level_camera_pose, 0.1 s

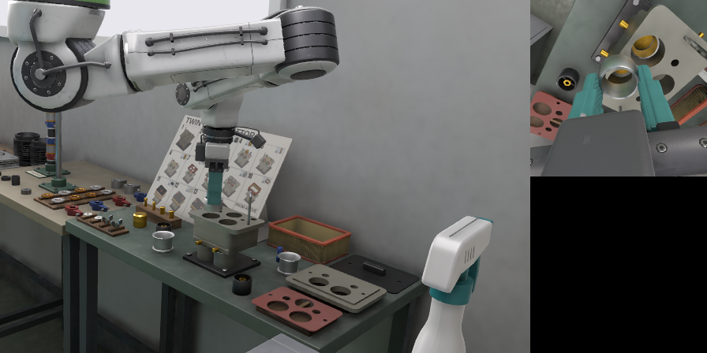R -83 337 1143, 0 100 0, -8 0 100, 39. Base. Camera 1306, 2 24 97, 100 -8 0
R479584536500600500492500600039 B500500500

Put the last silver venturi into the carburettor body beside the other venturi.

R487587536500600500492500600029
